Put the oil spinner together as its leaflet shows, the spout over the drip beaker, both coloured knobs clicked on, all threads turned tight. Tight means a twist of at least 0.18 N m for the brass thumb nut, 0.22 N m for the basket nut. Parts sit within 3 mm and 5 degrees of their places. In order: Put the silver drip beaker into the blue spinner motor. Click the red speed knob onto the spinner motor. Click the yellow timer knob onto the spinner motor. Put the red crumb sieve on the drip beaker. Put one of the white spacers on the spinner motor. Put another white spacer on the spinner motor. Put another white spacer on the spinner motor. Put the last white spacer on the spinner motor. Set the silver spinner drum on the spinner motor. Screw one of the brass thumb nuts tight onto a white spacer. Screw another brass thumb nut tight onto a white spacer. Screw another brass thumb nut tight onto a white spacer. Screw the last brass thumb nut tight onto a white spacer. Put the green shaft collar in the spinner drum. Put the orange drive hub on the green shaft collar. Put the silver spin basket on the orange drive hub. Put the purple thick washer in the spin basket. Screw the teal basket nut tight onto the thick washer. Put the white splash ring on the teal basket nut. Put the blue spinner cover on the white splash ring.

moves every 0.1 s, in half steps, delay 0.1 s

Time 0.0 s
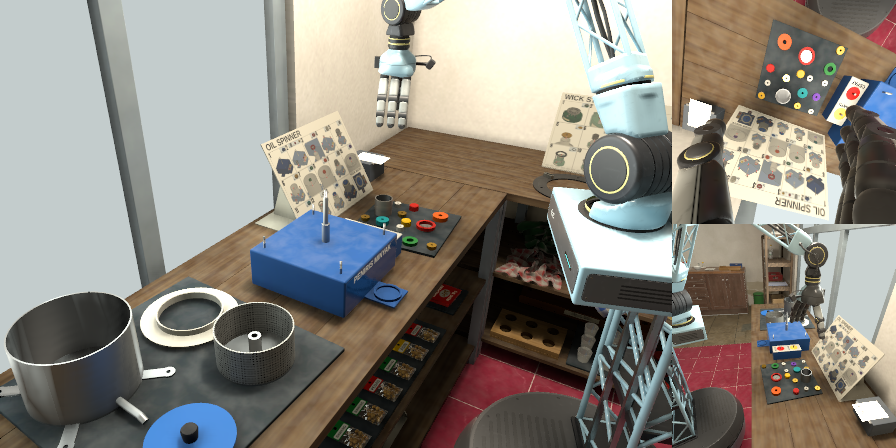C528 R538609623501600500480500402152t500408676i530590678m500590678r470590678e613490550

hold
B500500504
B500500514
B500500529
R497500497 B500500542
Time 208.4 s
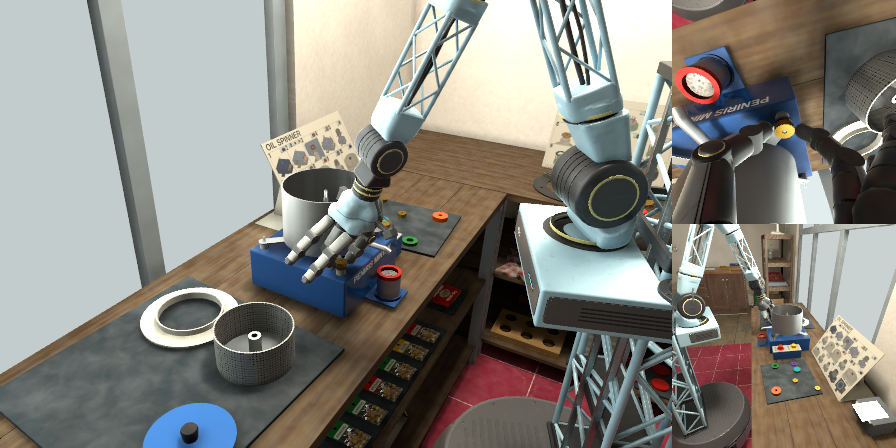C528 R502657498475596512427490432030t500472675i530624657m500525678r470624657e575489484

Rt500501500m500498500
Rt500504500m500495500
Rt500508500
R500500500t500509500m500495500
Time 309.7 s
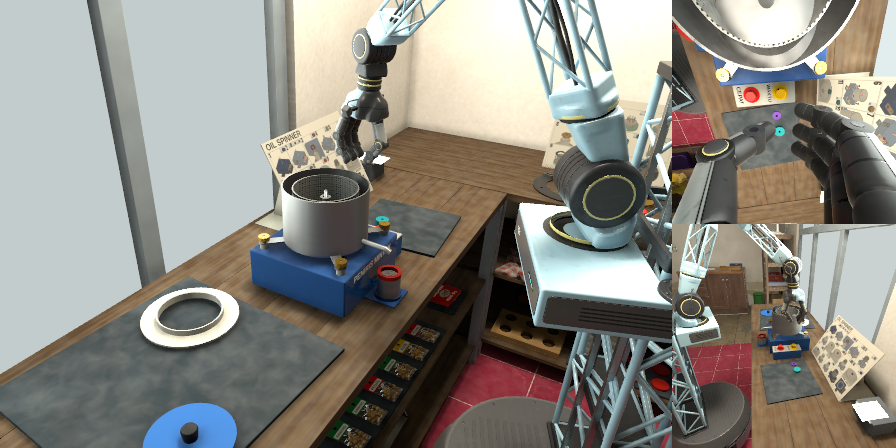C528 R516629579493600503419493559022t500476676i530522678m500522678r470522678e570492500

R535602552499494498500
R531608543499494498500
R527612532501492497500
R520612522501492497500
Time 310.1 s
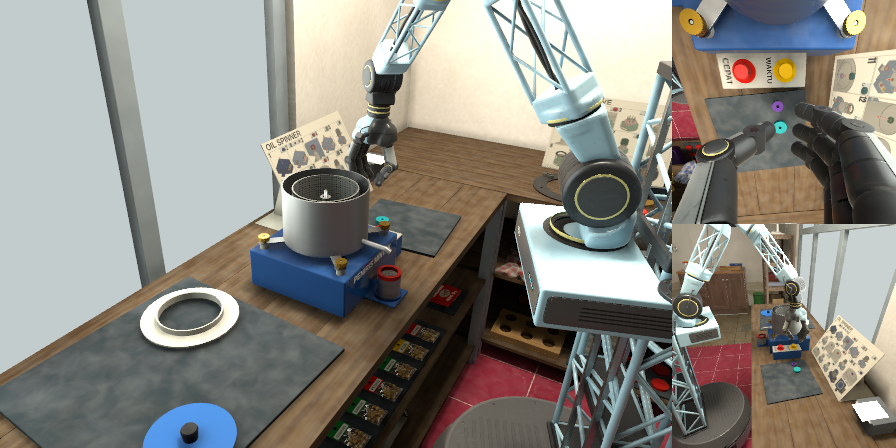C528 R523651590495600502416495554022t500476676i530522678m500522678r470522678e558502515

R514610513501494497500e453554559
R509600505499494498500e458550550
R503578497e469540539
R502550495502498499500
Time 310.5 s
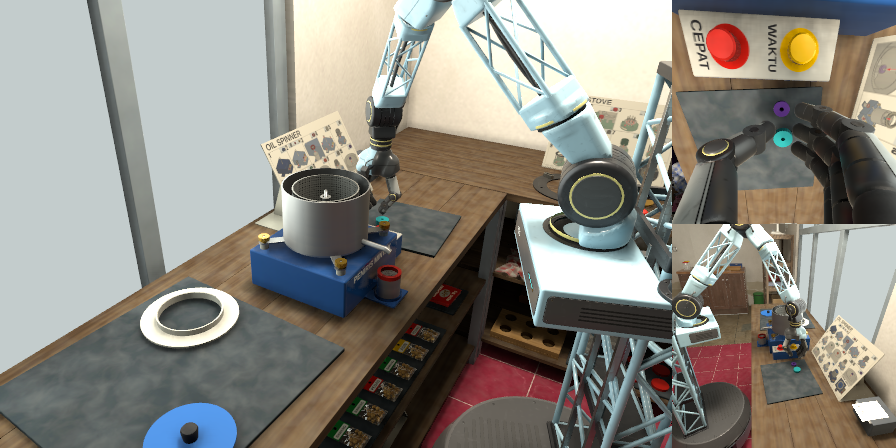C528 R526674592498600501414498550022t500476676i530522678m500522678r470522678e549513526

R500522494
R498506496501498502500
hold
hold
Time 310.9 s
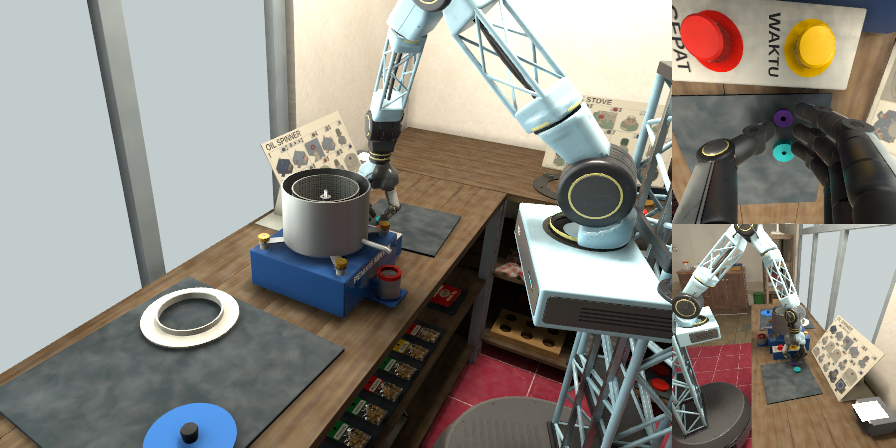C528 R526678591498600501413497549022t500476676i530522678m500522678r470522678e548514528

R500514500t500502500i500498500m500498500r500498500
R502528499i500499500m500499500r500500501
R501530502t500505499i500498500m500498500r500499500
R500524500t500502500i500498500m500497500r500498500
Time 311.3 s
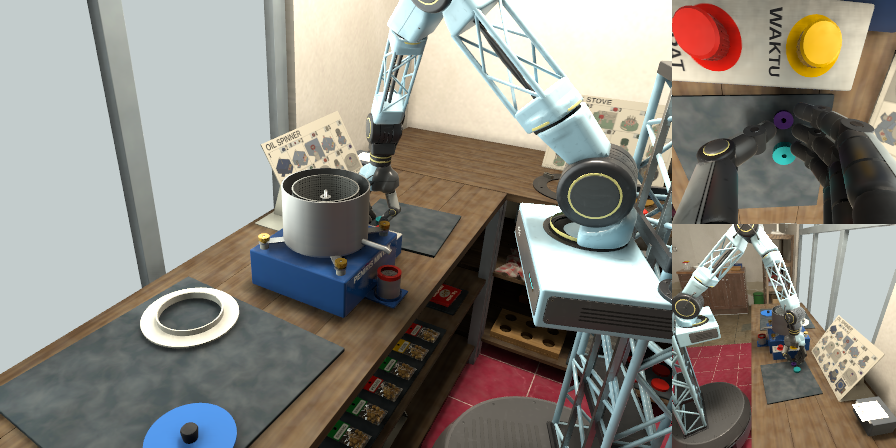C528 R526682592497600501413497549019t500478676i530521678m500521678r470521678e547516531

R500514500t500504500i500496500m500495500r500495500
R500508500t500504500i500496500m500495500
Ri500496500m500495500r500495500
R502502499t500504500i500496500m500499500r500495500
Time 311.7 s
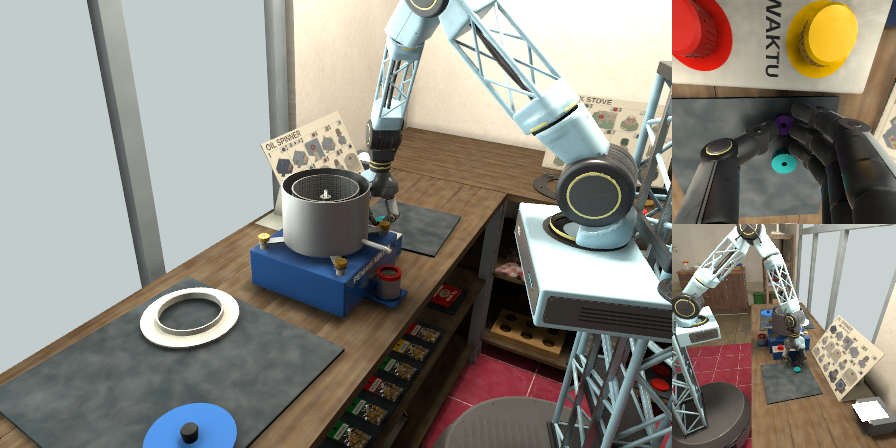C528 R526685592497600501413497549013t500481676i530517678m500517678r470518678e546518532

Rt500504500i500496500m500500499r500495500
Rt500504500i500496500r500495500
Rt500504500i500496500r500495500
Ri500496500r500495500
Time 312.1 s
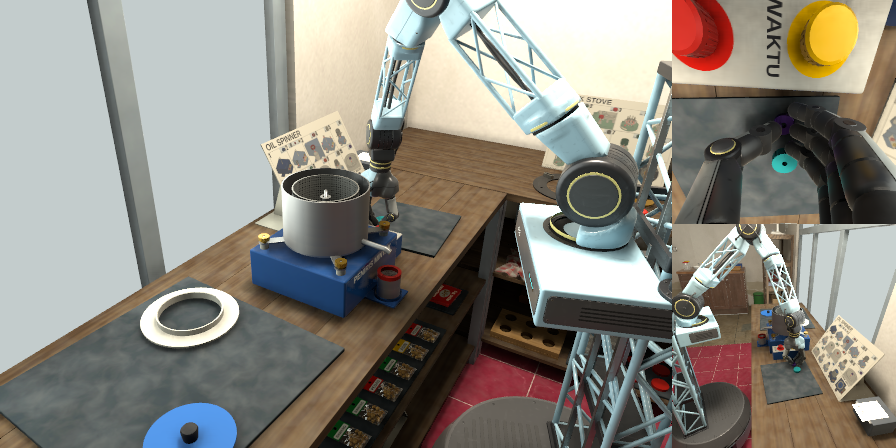C528 R526685592497600501413497549009t500485675i530513678m500518678r470512678e547517532

Rt500498501i500495500r500496500
Rt500499500i500501500m500499500r500499500
Rt500502499i500500499m500498499r500499499
Rt500506498i500499499m500496499r500498499
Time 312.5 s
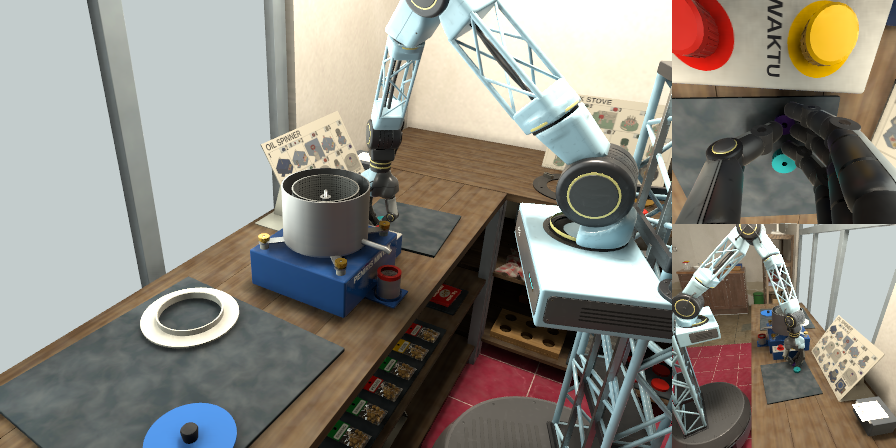C528 R526685592497600501413497549009t500486675i530510678m500518678r470508678e547518532

R500498500t500507498r500498499
R500478500500502500500r500498499
R499450498500504500500
R499416498500508500500t500505498m500494498
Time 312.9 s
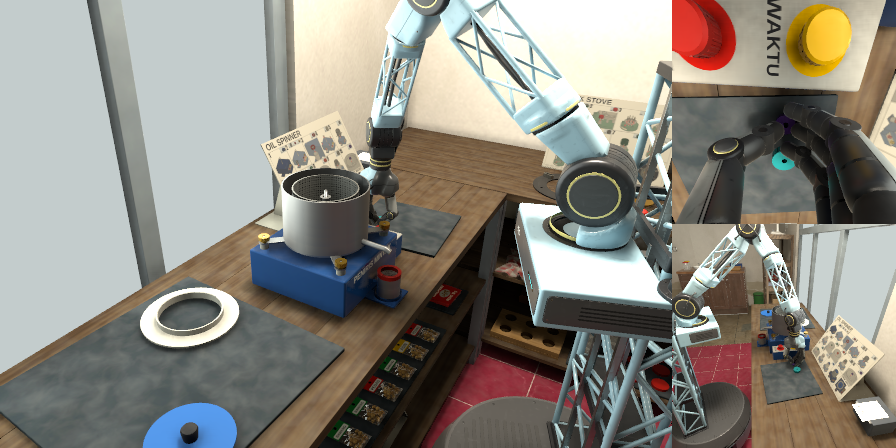C528 R526682592497600501413497550009t500488675i530508677m500520679r470506677e547517531

R498396496500510500500
R495386493500512500500e532448428
R492384491499512498500
R485384480499510498500
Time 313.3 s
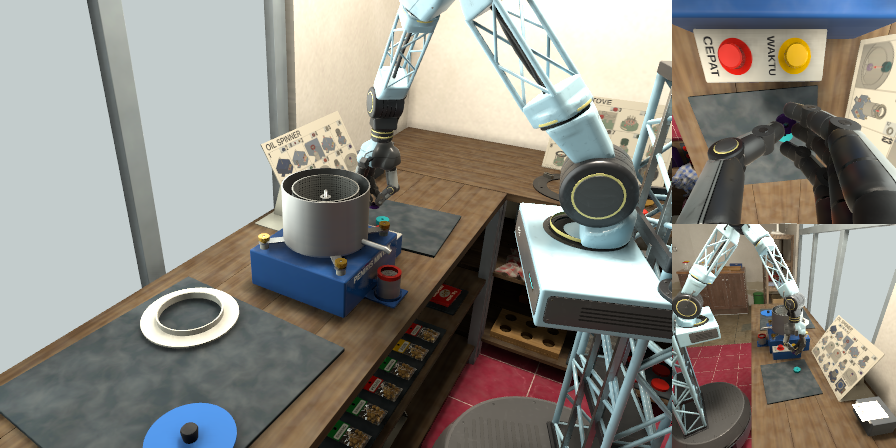C528 R525657590497600502418496557009t500488675i530508677m500520679r470506677e556503515

R479386472499510498500
R473392457499510498500
R464400446499508498500
R460408437499506498500
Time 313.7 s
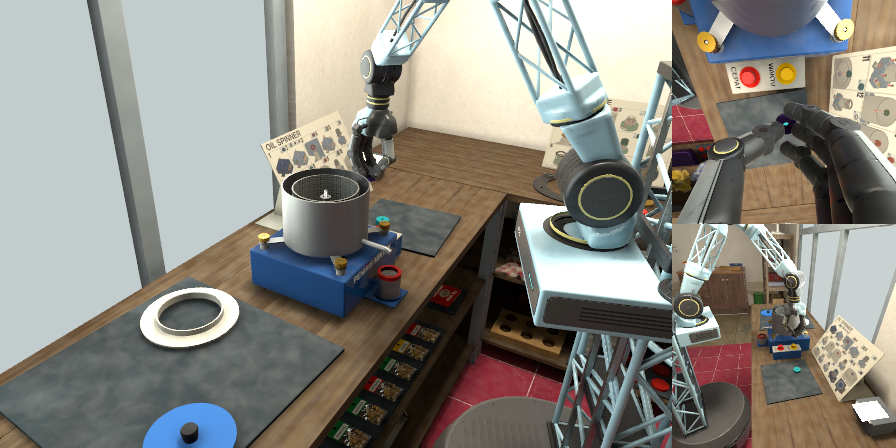C528 R521636584497600502422496562009t500488675i530508677m500520679r470506677e564496504

R457414429499506498500
R450426419497506499500
R448436413497506499500e534482451
R443452407499506498500
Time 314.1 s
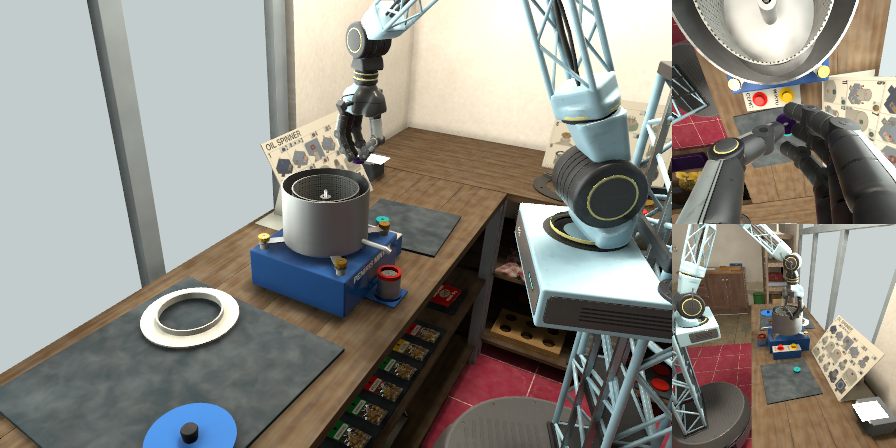C528 R511619568497600502425497566009t500488675i530508677m500520679r470506677e575489493

R439470402499506498500
R440492404498506501500
R444510413498506501500
R456516432
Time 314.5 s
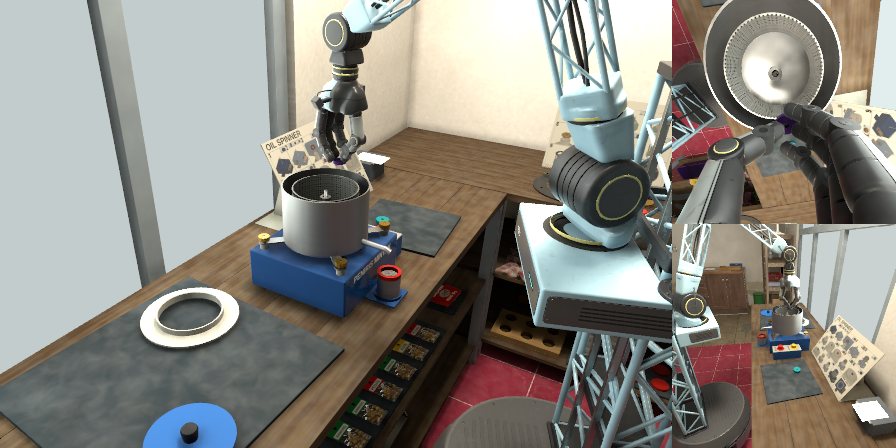C528 R499614548498600502428497569009t500488675i530508677m500520679r470506677e579487484

R468514455500504500500
R484508478
R494504492
hold
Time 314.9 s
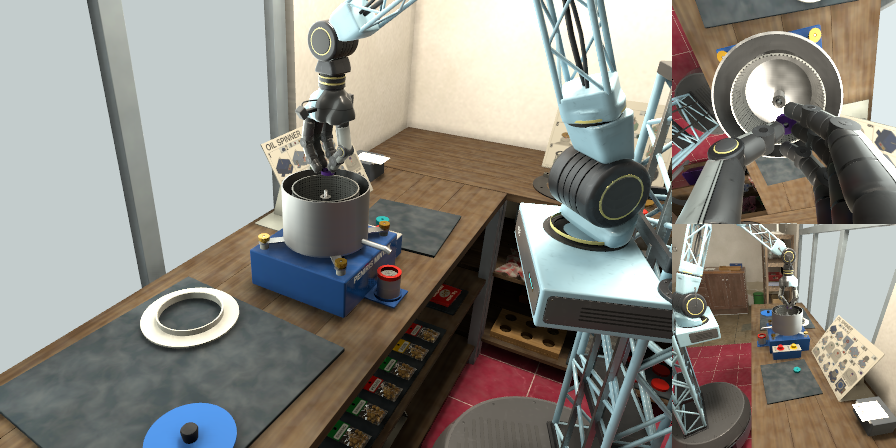C528 R493617540498600503429497571009t500488675i530508677m500520679r470506677e576489480

R500500500498500501500
hold
hold
R498512486
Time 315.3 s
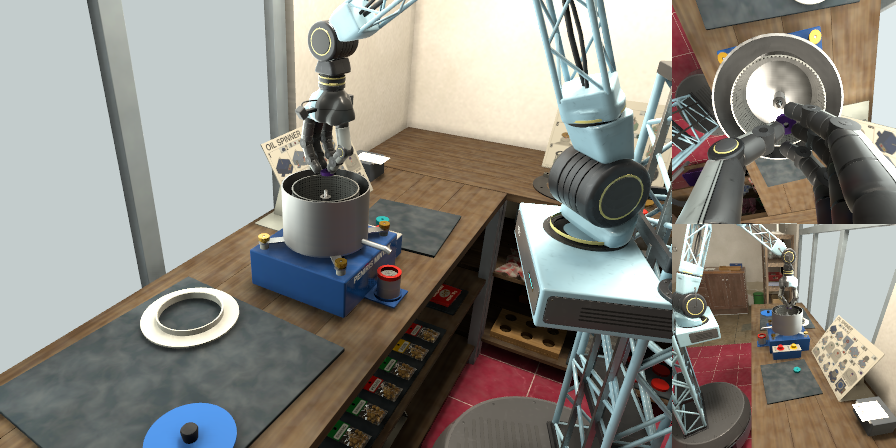C528 R493617539498600502429497571009t500488675i530508677m500520679r470506677e576489480

R497524473503500501500
R497530473503500503500
R500528485503500503500
R500522496
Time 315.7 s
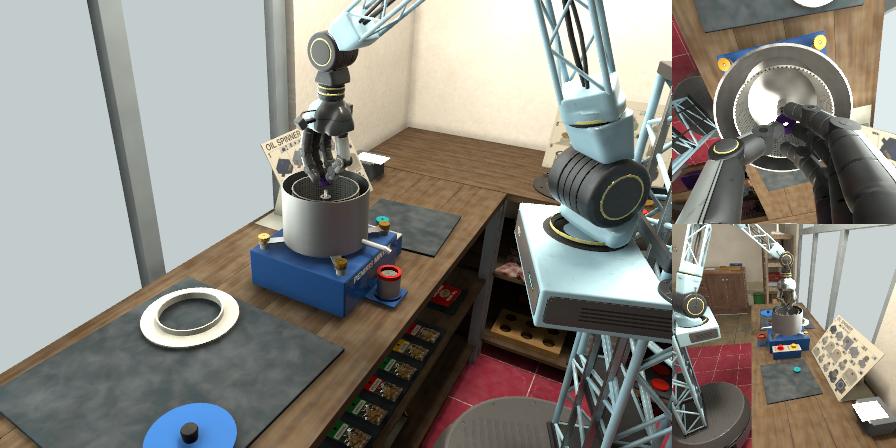C528 R493622535497600503429495571009t500488675i530508677m500520679r470506677e575489479

R499516498
hold
hold
hold
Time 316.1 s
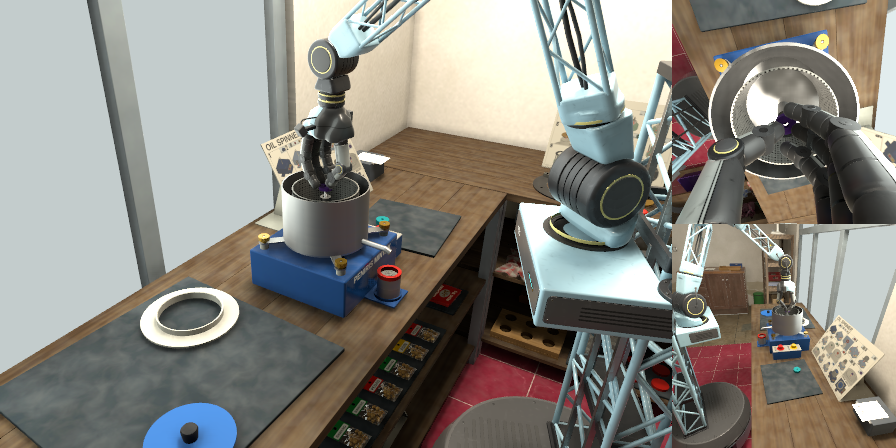C528 R493624535496600504429495571009t500488675i530508677m500520679r470506677e574490478

hold
R500502500
R500506500
R500510500
R500510500
R502510499
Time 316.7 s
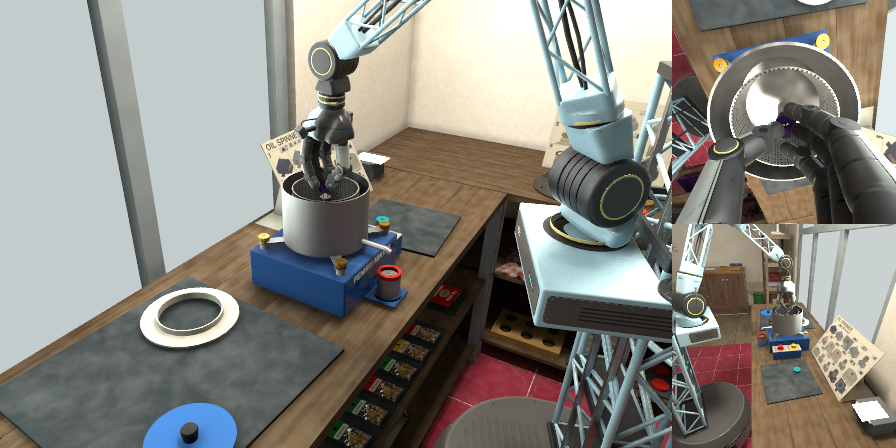C528 R493626535496600504429495571009t500488675i530508677m500520679r470506677e573490478

R502510499
R500510500
R498510501
R500510500
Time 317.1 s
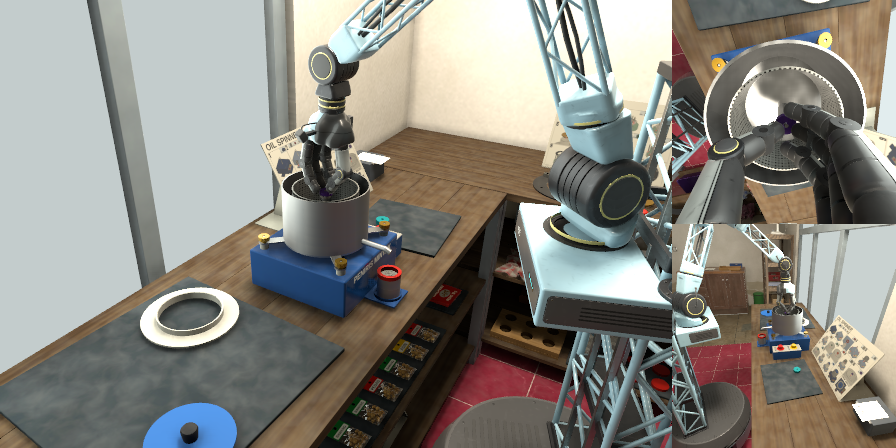C528 R493628534496600504429495571009t500488675i530508677m500520679r470506677e572490478

R500508500e493504494
R501506502e495504493
hold
R500500500
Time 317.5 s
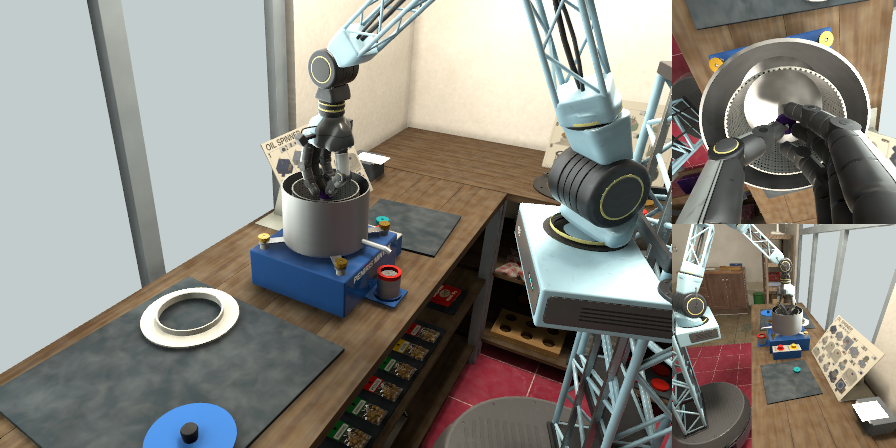C528 R493629535496600504429495571009t500488675i530508677m500520679r470506677e570491477

hold
hold
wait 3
R500500500500496500500t500504498
R500500500500492500500t500499499i500504500m500496498r500505500
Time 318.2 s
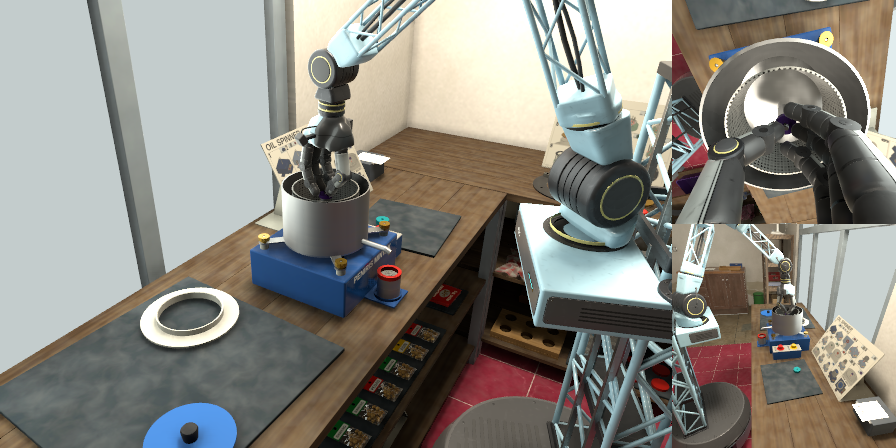C528 R493629535496600504429495570009t500488675i530508677m500520679r470506677e571491478

R500500500500492500500t500491500i500511501m500501499r500513501
Rt500487501i500515501m500503499r500517501
Rt500487501m500504500r500514501
Rt500492501
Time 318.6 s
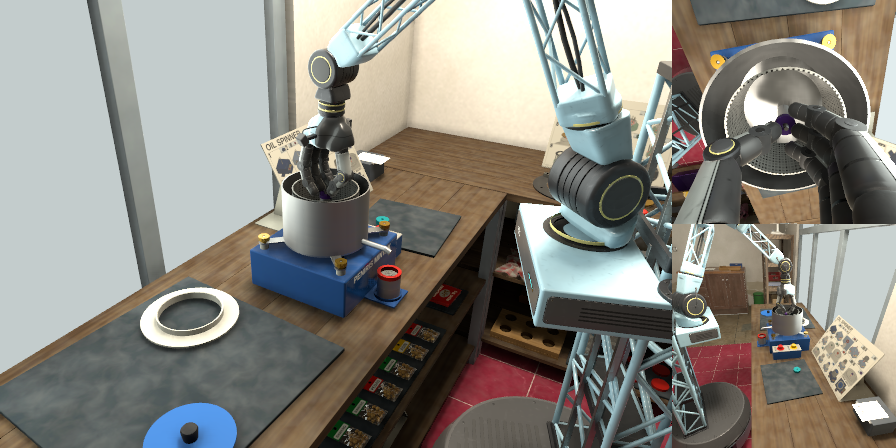C528 R493629534496600504426495567015t500482675i530517678m500521678r470516677e571491478

hold
hold
R500478500t500498500i500502500m500502500r500501500
R503460501t500495500i500505500m500505500r500505500
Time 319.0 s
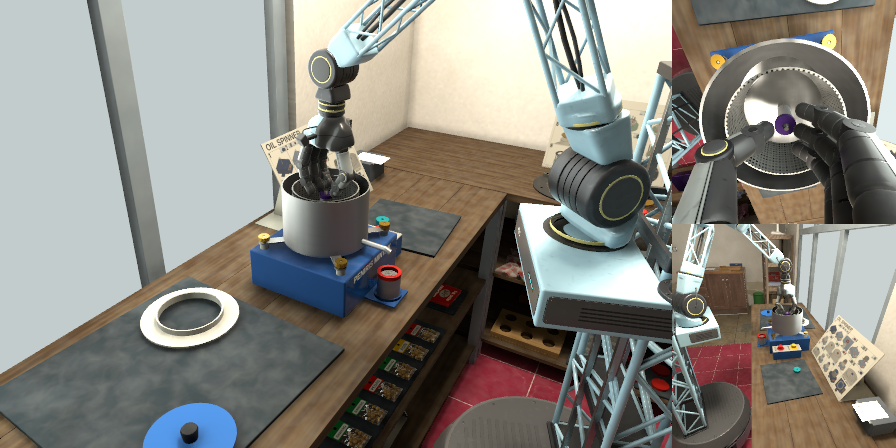C528 R493629534496600504426495567025t500475676i530523678m500523678r470524678e572491478

R506458508t500492500i500508500m500508500r500508500
R508470518t500490500i500510500m500510500r500510500
R516474543
R531470567500502500500i500504500m500504500
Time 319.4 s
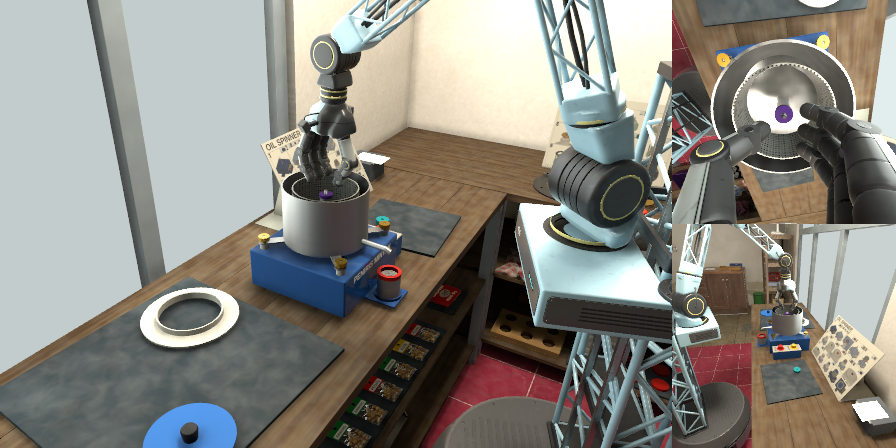C528 R493622536496600504426494567039t500468676i530530678m500530678r470531678e576489479

R543474592
R551484605
R552508608
R553532604
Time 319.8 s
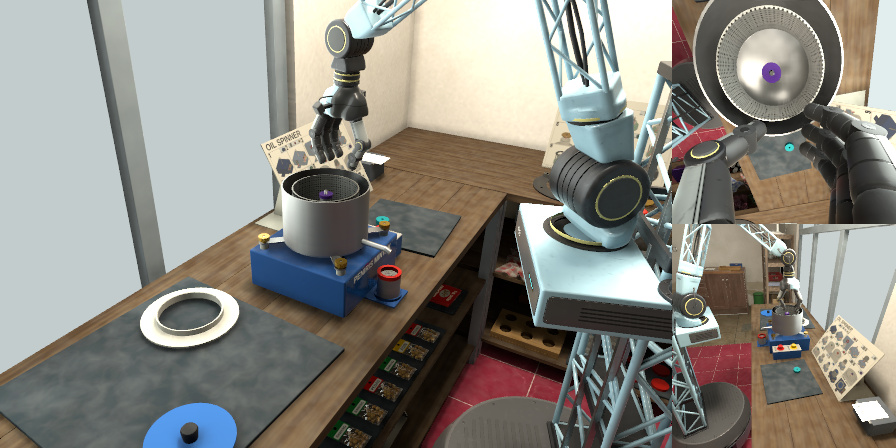C528 R503617557496600504427494568048t500464676i530534678m500534678r470535678e577488488

R551560594503502501500
R547580580e447526540
R544592568
R541600561
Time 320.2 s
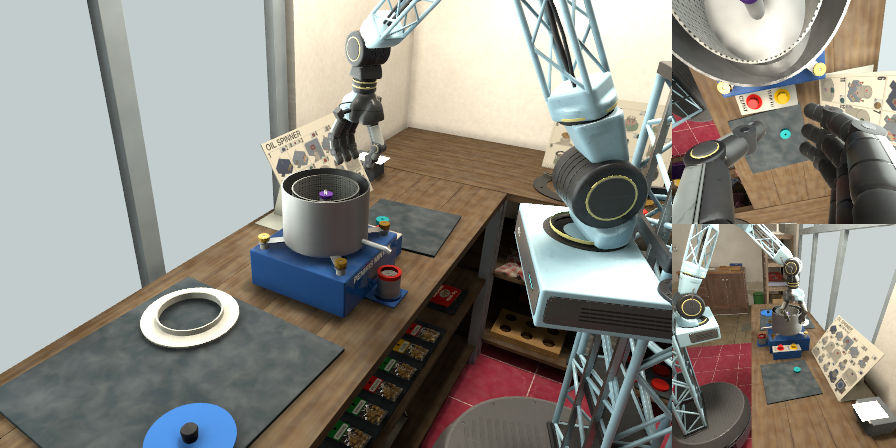C528 R512628574495600504427494568048t500463676i530534678m500534678r470535678e570492495

R540604559
R540604559503502501500
R540602559
R541600561
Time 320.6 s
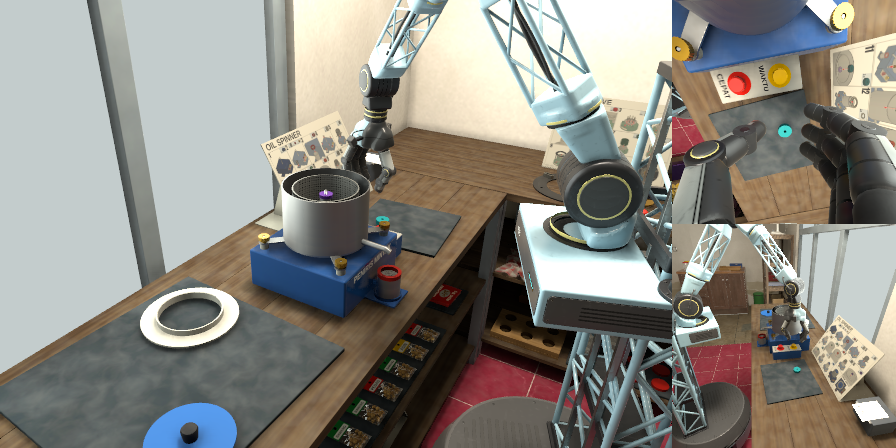C528 R522653589496600504428494569048t500463676i530534678m500534678r470535678e556503513

R542594563
R541586561e479548585
R534568551e488540568
R525546537e495528550
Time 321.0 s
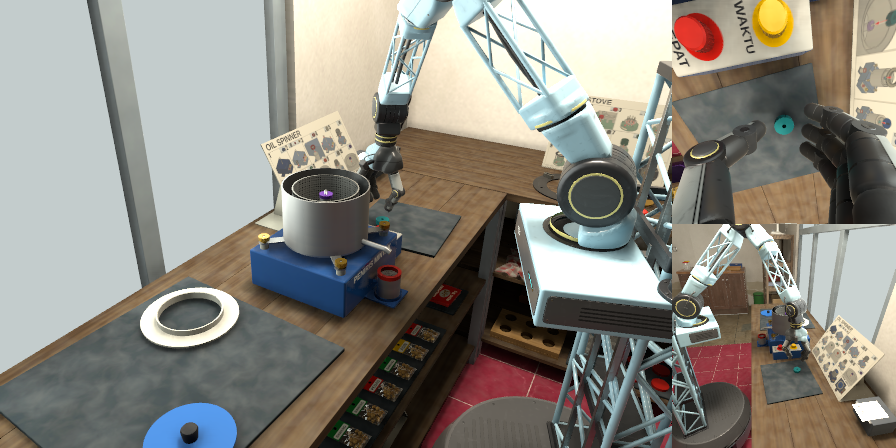C528 R531672602496600504428494569048t500463676i530534678m500534678r470535678e551513531

R512522519
R504506505501502502500
hold
hold
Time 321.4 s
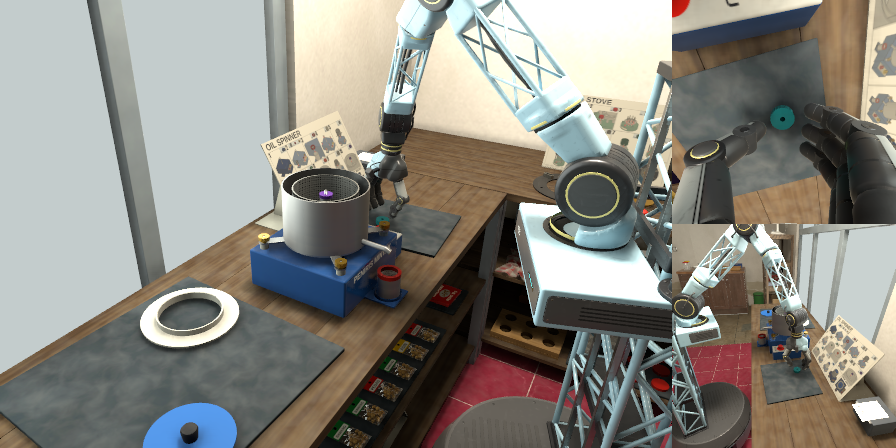C528 R533676605495600504428493570048t500463676i530534678m500534678r470535678e551515534

hold
R500500500
R500510500t500501500i500499500m500499500r500499500
R500530500
R501542502
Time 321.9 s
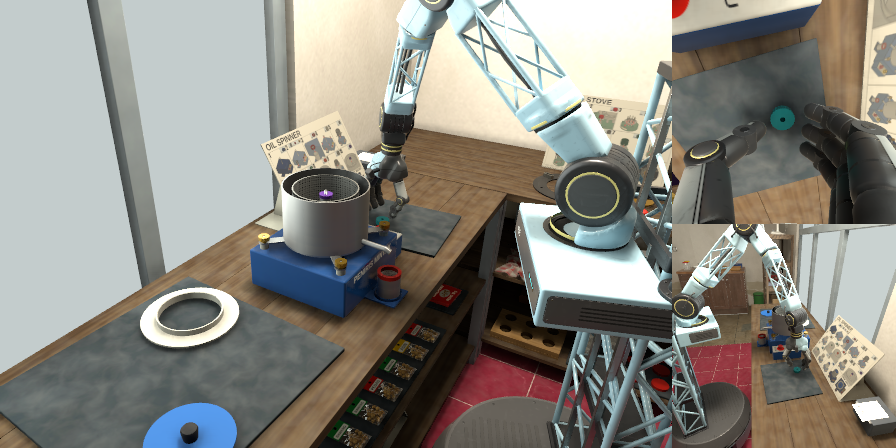C528 R533678605495600504428493569047t500464676i530534678m500534678r470534678e551516536

R501538502
R500526500t500503500i500497500m500496500r500497500
R502514499t500507500i500493500m500493500r500494500
R500506500t500510500i500490500m500490500r500491500
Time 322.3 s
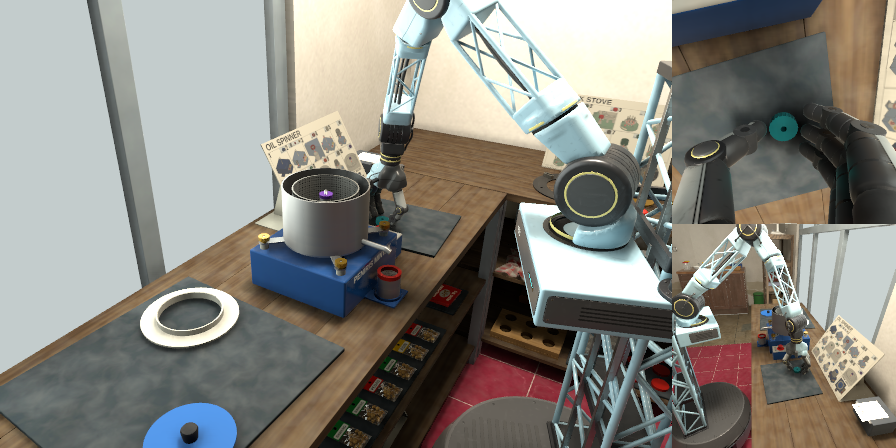C528 R533685605495600504428493570045t500464676i530533678m500533678r470533678e549519539

Rt500511500i500490500m500495500r500489500
Rt500499500i500495500m500500499r500495500
R500502500t500498499i500496500r500495500
Rt500504499i500499500m500494499r500501500
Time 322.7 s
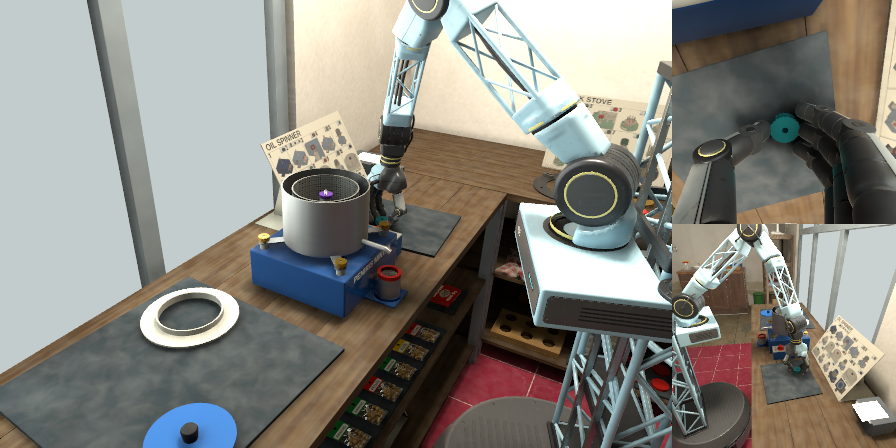C528 R533685605495600504428493569037t500470676i530523678m500530679r470523678e549520540

Rt500510498i500498499m500492499r500498499
Rt500514496i500496498m500491498r500497498
R500486500t500514496m500490497
R499460498t500512496m500489497
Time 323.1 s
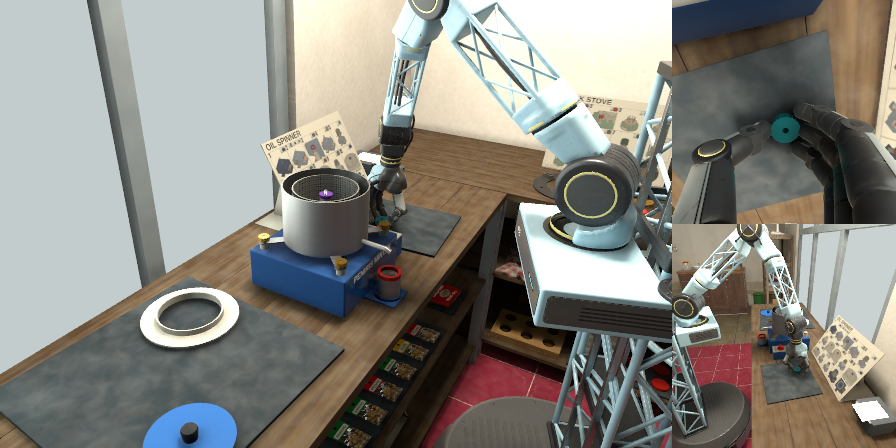C528 R533685605495600504428493570034t500472676i530520677m500530679r470521677e549520540

R492432486t500509497m500487497
R482410468
R472398455e515444407
R467396447
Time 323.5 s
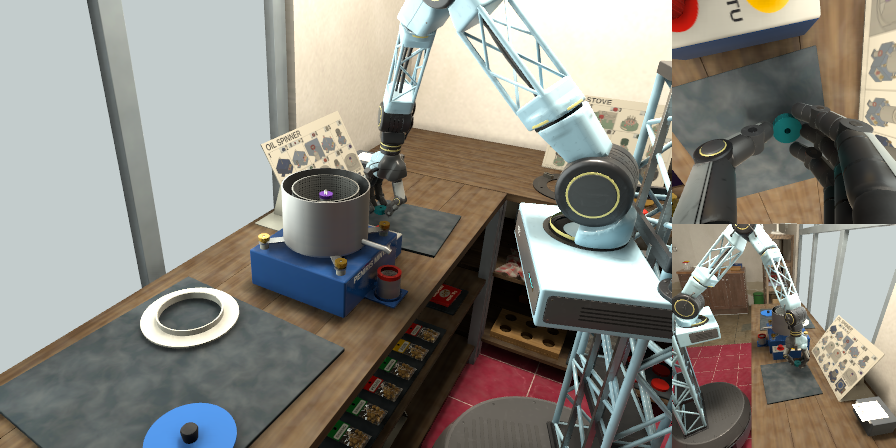C528 R531673602494600505429493570034t500474675i530518676m500532679r470520676e553512531

R462398442
R464398439
R463398438
R461400438
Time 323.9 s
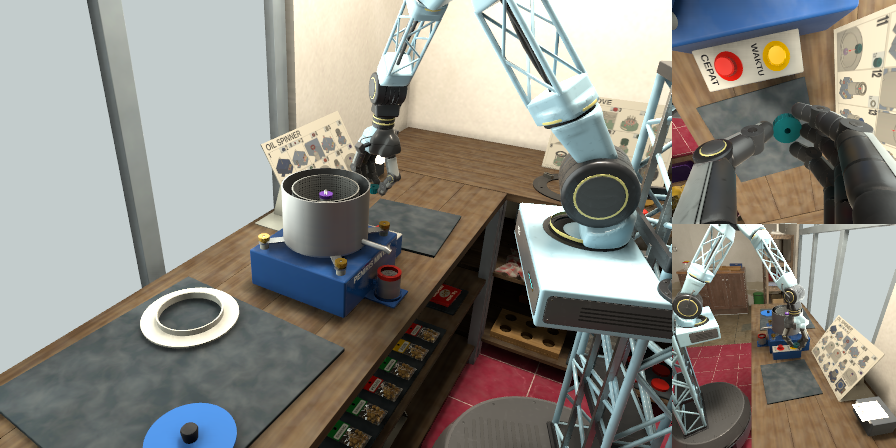C528 R523648589494600505429492570034t500474675i530518676m500532679r470520676e562497507

R460402437499502498500
R459402435
R456408427e550470440
R454418422e547476447
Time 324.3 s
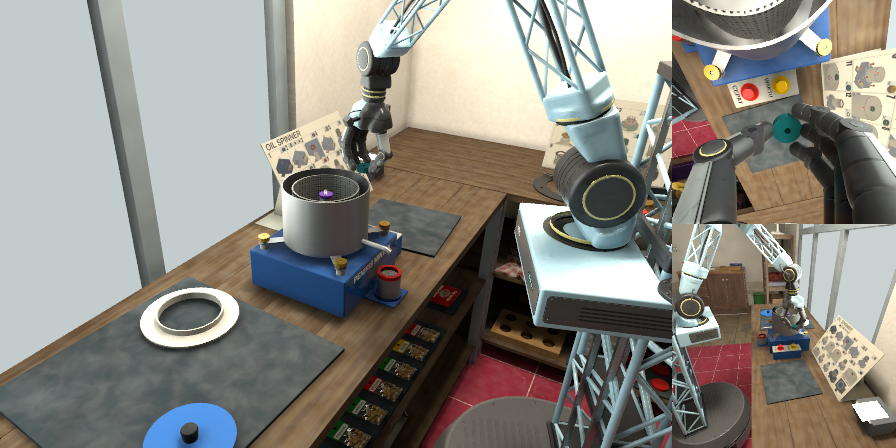C528 R515627575494600505429492570034t500474675i530518676m500532679r470520676e574490493

R447434412e541482454
R443454402
R442480399
R441502401t500508498m500485496
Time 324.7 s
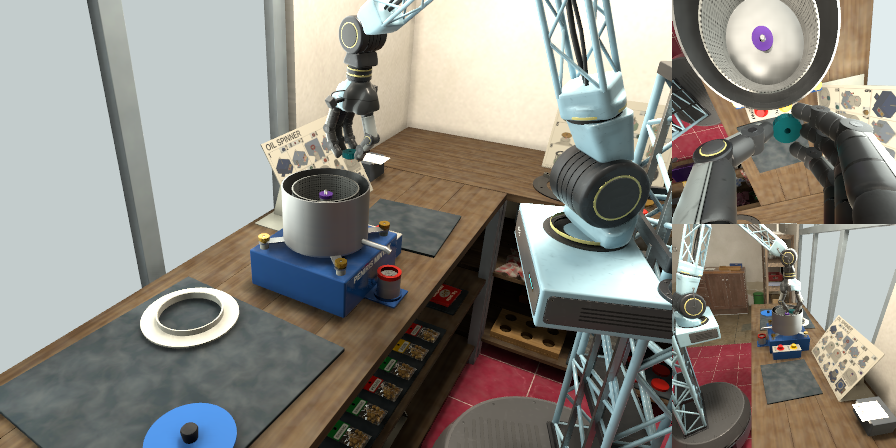C528 R504615556495600506429492570034t500474675i530518676m500532679r470520676e581487484

R449512415
R462514436
R477512462
R489506485
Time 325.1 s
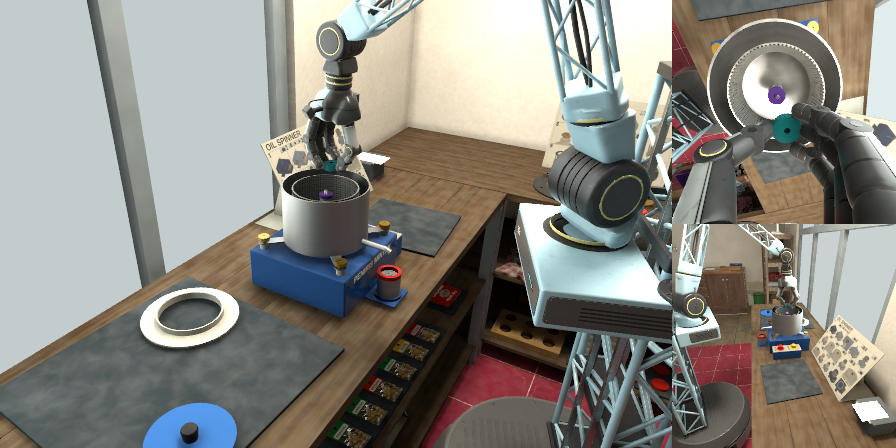C528 R495617541495600506429493570034t500474675i530518676m500531679r470520676e579487480

hold
R499498498
hold
hold
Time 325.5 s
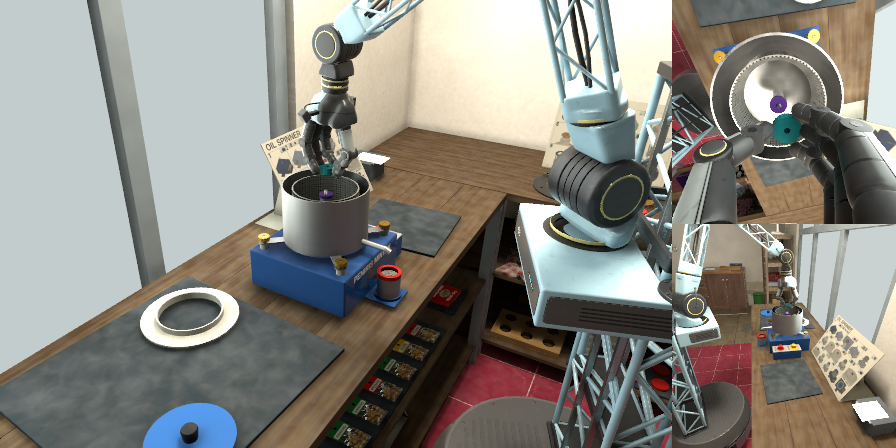C528 R494617539495600505429493570034t500474675i530518676m500531679r470520676e579488479

hold
R499514487501502502500
R497526477502502504500
R497532477502500504500
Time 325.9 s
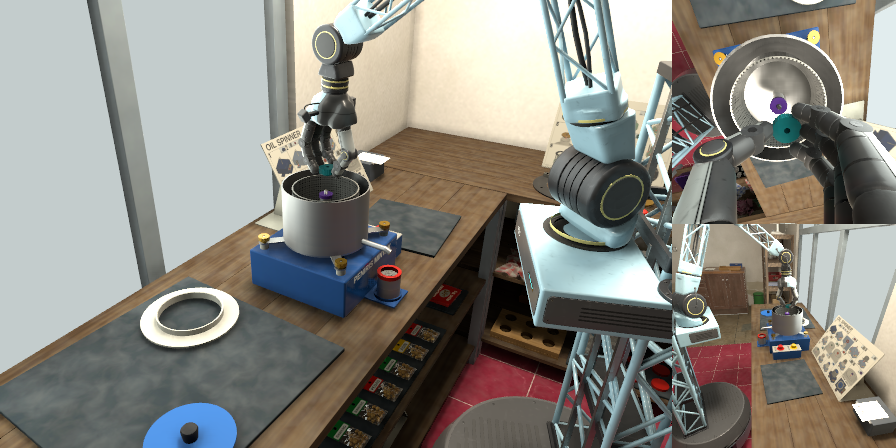C528 R493619537494600505430492571034t500474676i530518676m500531679r470520676e578488479

R497530488502500504500
R498522496
R501514497
R502506499
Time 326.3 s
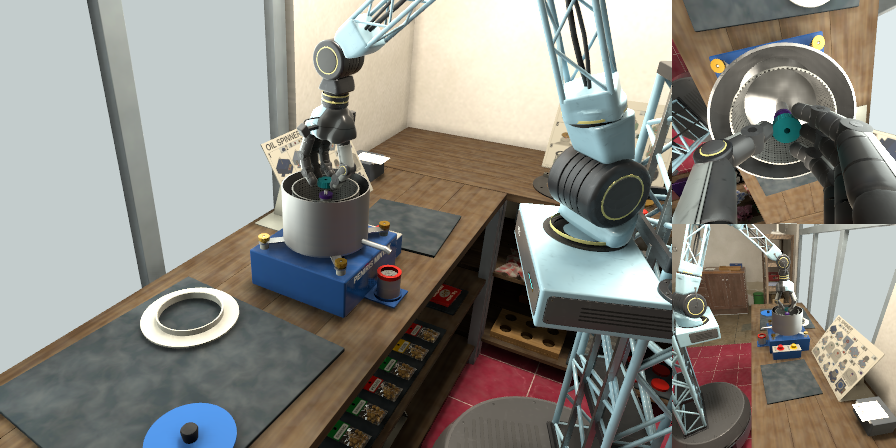C528 R493625534493600506430490571034t500474676i530518676m500531679r470520676e577489478

hold
hold
R500500500
R500504500
R500508500
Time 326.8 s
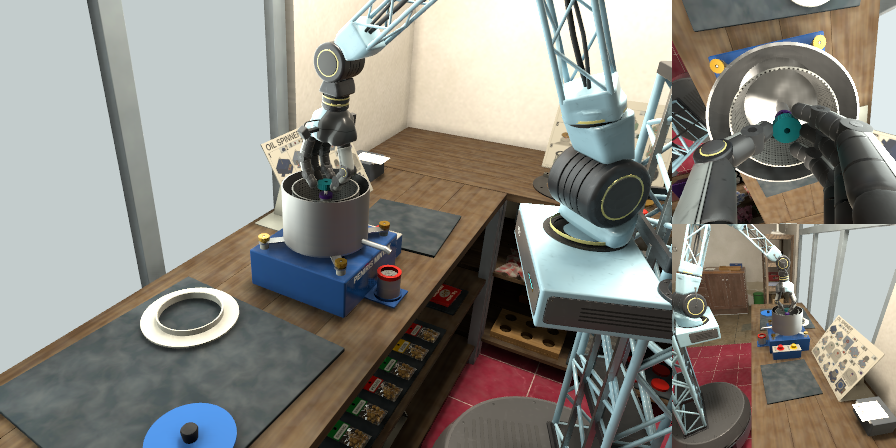C528 R493626534492600506430490571034t500474676i530518676m500531679r470520676e576489478

R500510500
R500510500
R500508500
R500500500
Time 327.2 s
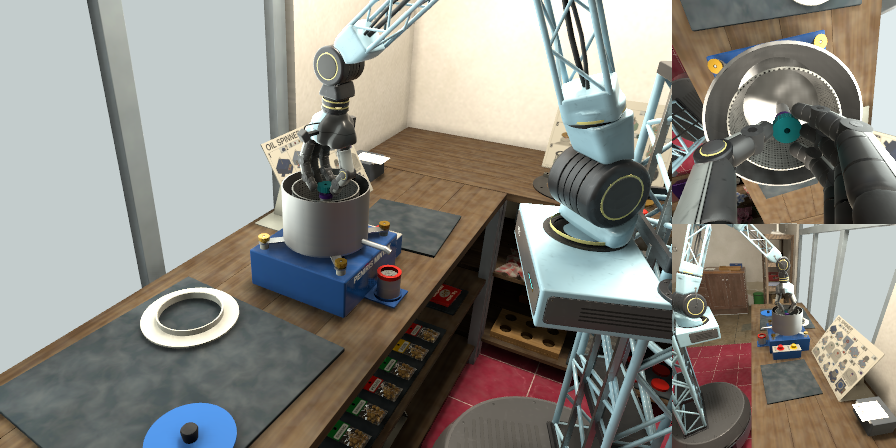C528 R493627534492600506430490571034t500474675i530518676m500531679r470520676e575489478

hold
hold
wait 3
R498498501498500494500t500507498m500488497r500499500
R497498503493500490500t500503499m500495499
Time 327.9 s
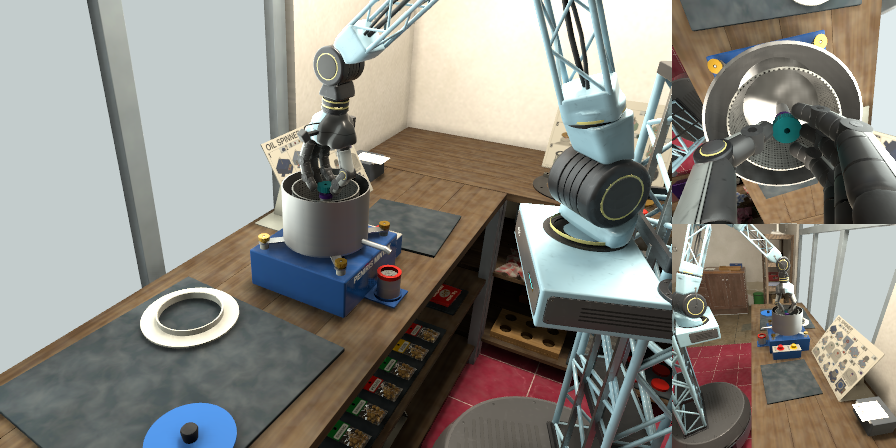C528 R493627534493600506430490571034t500474676i530518676m500531679r470520676e575489478

R495498504t500499500m500501500r500501500
R495496504i500501500
R496496500i500502500m500502500r500502500
R492496497t500501499m500502500r500502500
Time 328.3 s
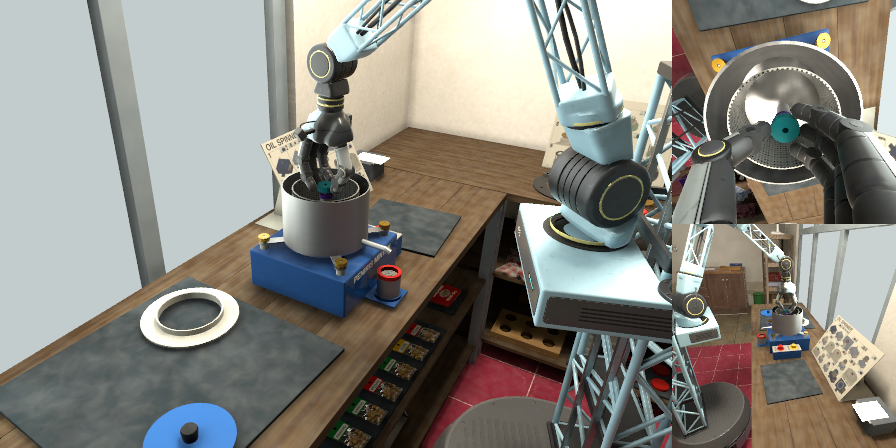C528 R492627535497600504430495571038t500471676i530519676m500532679r470520676e572491478

R486498487t500499499i500503500m500503500r500503500
R481498475t500495499i500508501m500505500r500508501
R493498468i500510501m500503499r500509501
R510498472t500496500i500509501m500500499r500508501
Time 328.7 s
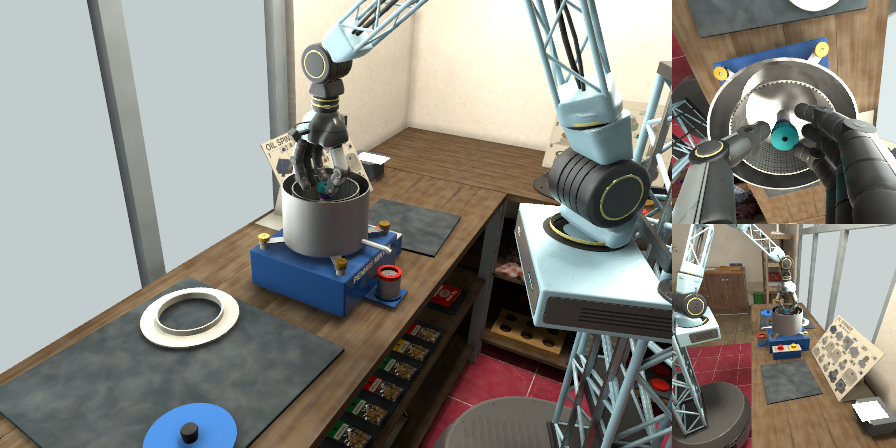C528 R489626531497600504430495571044t500468675i530524677m500535679r470527677e571491477

R524500496i500506501m500498500r500503501
R533502521m500497500
R543502536i500502501r500495500
R545502540m500491499
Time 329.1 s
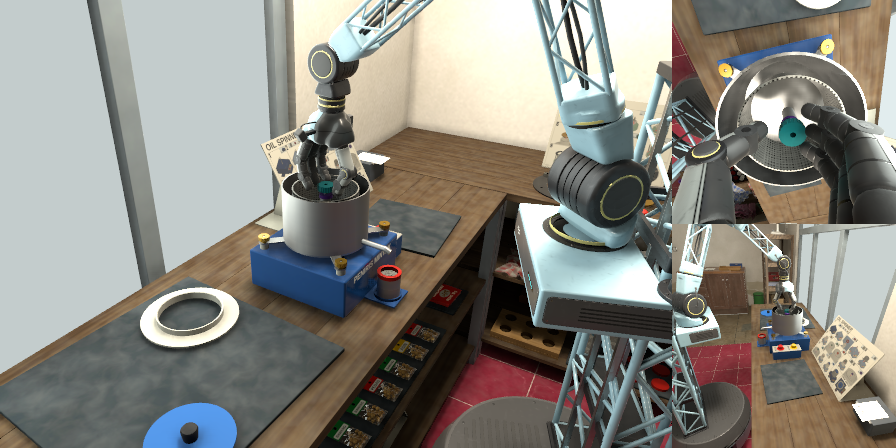C528 R494626532496600504429495571051t500466675i530531678m500540679r470534678e575489478

R511502537m500489498
R475502532499500498500i500495499m500491499
R457502512i500494499m500498500
R461500486i500498500m500501501
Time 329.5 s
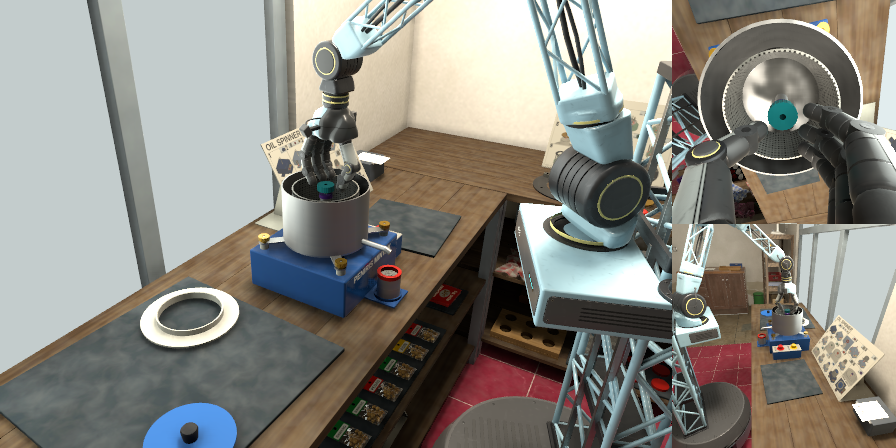C528 R493626539497600503429496571041t500466675i530533678m500530678r470532678e573490481

R467498468
R469500463t500505500i500501500m500502500
R494502459
R523500458t500506500
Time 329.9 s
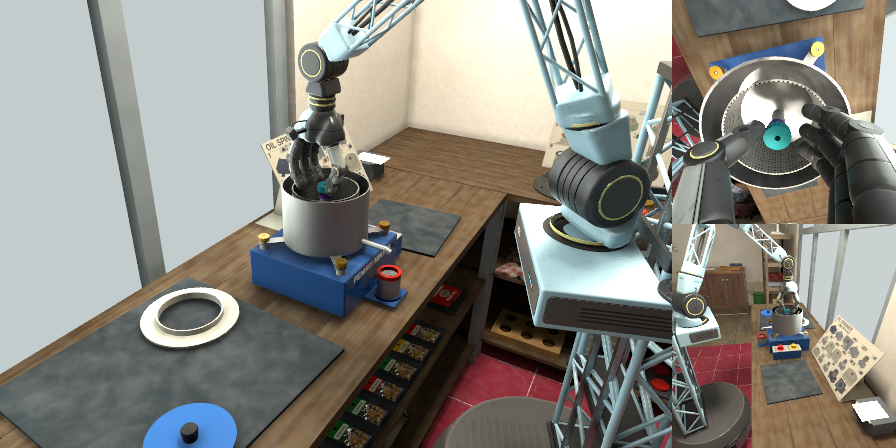C528 R488626532497600503429496571044t500465676i530532678m500532678r470532678e570491478

R538498486t500502500
R537500521t500499500r500496499
R544502538t500499500r500492498e515492511
R544502538m500491499
